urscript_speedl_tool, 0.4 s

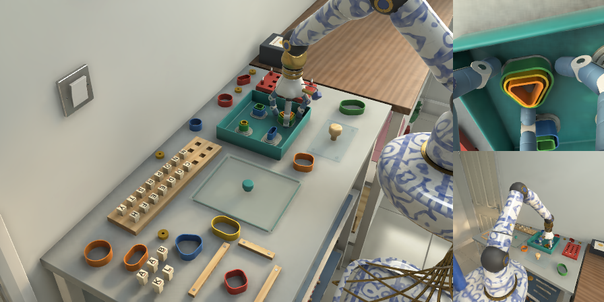R 200 835 1184, 0 100 1, -94 0 -34, 62, tips 0 -39 147, 34 19 147, -34 19 147. Base. Camera 864, 1 64 77, 100 -2 0

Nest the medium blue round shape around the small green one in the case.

speedl(in_tool([-0.017, 0.059, -0.097, -0.03, -0.04, -0.04]), a=5)
rq_move(143)
set_thumb([0.000, 0.000, 0.000])
set_index([0.000, 0.000, 0.000])
set_middle([0.000, 0.000, 0.000])
set_base([0.000, 0.000, 0.000])
